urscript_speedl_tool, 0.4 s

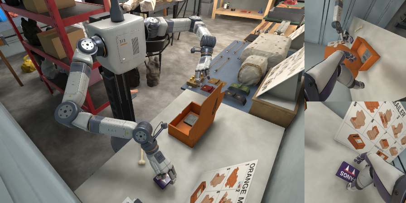R 17 725 368, 0 100 0, 66 0 -75, 79, tips 15 0 125, 23 94 126, 6 94 125, -10 40 66, -21 39 59. L 276 572 836, 31 91 -29, 69 0 73, 81, tips 15 1 125, 24 -94 126, 6 -95 125, -10 -40 66, -21 -39 59. Base. Camera 1555, -3 65 76, 100 5 0

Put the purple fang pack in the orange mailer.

speedl(in_tool([0.001, 0.003, 0.065, 0.00, 0.00, -0.02]), a=5) # right
rq_move(45) # right
set_thumb([0.000, 0.000, 0.000]) # right
set_index([0.000, 0.000, 0.000]) # right
set_middle([0.000, 0.000, 0.000]) # right
set_ring([0.000, 0.000, 0.000]) # right
set_little([0.000, 0.000, 0.000]) # right
speedl(in_tool([0.000, 0.000, 0.000, 0.00, 0.00, 0.00]), a=5) # left
rq_move(41) # left
set_thumb([0.000, 0.000, 0.000]) # left
set_index([0.000, 0.000, 0.000]) # left
set_middle([0.000, 0.000, 0.000]) # left
set_ring([0.000, 0.000, 0.000]) # left
set_little([0.000, 0.000, 0.000]) # left
set_base([0.000, 0.000, 0.000])
